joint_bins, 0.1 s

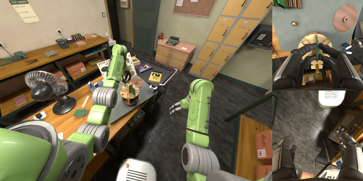R joints 7 -25 97 45 109 160 12, 469 -247 215, 0 0 -100, 0 100 0, 126, tips 18 -74 147, 18 74 147, -18 74 147, -18 -74 147. L joints 1 36 57 21 128 143 -97, 658 197 279, 6 -6 -100, 75 -66 8, 0, tips 19 7 146, 18 -7 146, -18 -8 146, -18 7 146. Torso joints 845. Base. Head 10 48. Camera 112 14 790, 66 12 -75, 17 -98 0

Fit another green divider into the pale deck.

128 128 128 128 128 128 128 255 128 128 128 128 128 128 128 128 128 128 128 128 128 126 128 130 129 127 129 0 128 128 128 128 128 128 128 128 128 128 128 128 128 128 128 128 128 128
